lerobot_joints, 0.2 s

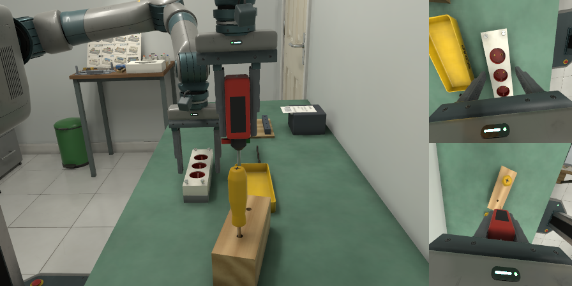R joints 115 30 -115 79 -67 83 -48, 699 -224 228, 1 0 -100, -100 -1 -1, 42. L joints 99 13 -113 94 98 -69 168, 596 5 41, 0 0 -100, -100 0 0, 85. Torso joints 646. Base. Camera 697 -825 443, -6 93 -37, 100 5 -4
{"right_j1.pos": 115.5, "right_j2.pos": 30.1, "right_j3.pos": -115.0, "right_j4.pos": 79.0, "right_j5.pos": -66.6, "right_j6.pos": 83.2, "right_j7.pos": -48.1, "right_grip.pos": 33, "left_j1.pos": 99.5, "left_j2.pos": 13.2, "left_j3.pos": -112.7, "left_j4.pos": 94.1, "left_j5.pos": 97.8, "left_j6.pos": -68.9, "left_j7.pos": 167.9, "left_grip.pos": 67, "t1.pos": 646.2, "forward.pos": 0.0, "left.pos": 0.0, "turn_left.pos": 0.0}

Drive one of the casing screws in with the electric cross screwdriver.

{"right_j1.pos": 115.4, "right_j2.pos": 30.2, "right_j3.pos": -113.0, "right_j4.pos": 81.7, "right_j5.pos": -67.1, "right_j6.pos": 84.0, "right_j7.pos": -56.4, "right_grip.pos": 25, "left_j1.pos": 98.7, "left_j2.pos": 15.9, "left_j3.pos": -112.0, "left_j4.pos": 95.7, "left_j5.pos": 97.2, "left_j6.pos": -66.5, "left_j7.pos": 167.0, "left_grip.pos": 67, "t1.pos": 646.2, "forward.pos": 0.2, "left.pos": -0.1, "turn_left.pos": 0.0}
